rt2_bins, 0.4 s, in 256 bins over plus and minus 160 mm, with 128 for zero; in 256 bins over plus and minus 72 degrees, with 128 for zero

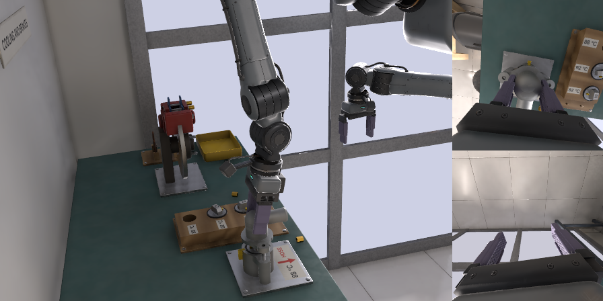R 391 30 70, 0 0 -100, 0 100 0, 94. L -24 596 130, 3 19 -98, 98 -17 -1, 50. Base. Camera -894 980 715, 86 -32 -40, -38 -92 -7

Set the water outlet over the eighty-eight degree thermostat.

0 128 128 128 128 128 128 0 128 128 121 128 128 128 143 128 128 128
